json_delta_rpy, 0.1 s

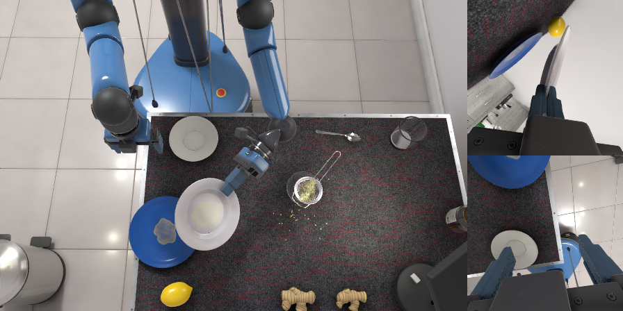R 620 -34 194, 0 0 -100, 0 -100 0, 94. L 708 183 114, 72 -67 -17, 51 35 78, 4. Camera 954 201 1076, -33 0 -94, -1 100 0

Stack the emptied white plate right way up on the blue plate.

{"left": {"position": {"x": 4.7, "y": -15.4, "z": -5.1}, "rotation": {"roll": 3.8, "pitch": -1.8, "yaw": -0.7}, "grip": 0.00}}
